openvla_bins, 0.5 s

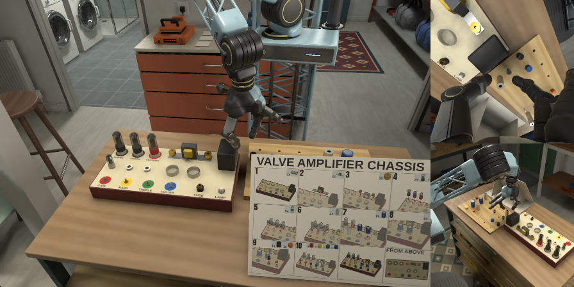R 89 -19 907, 9 76 64, 76 -47 45, 42, tips 0 -34 176, 30 125 157, 0 31 178, -30 125 157. Base. Camera 708, -5 -79 -61

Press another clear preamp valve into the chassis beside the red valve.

161 168 158 128 115 118 71 128 128 128 128 128 128 128 128 128 128 128 128 128 128 128
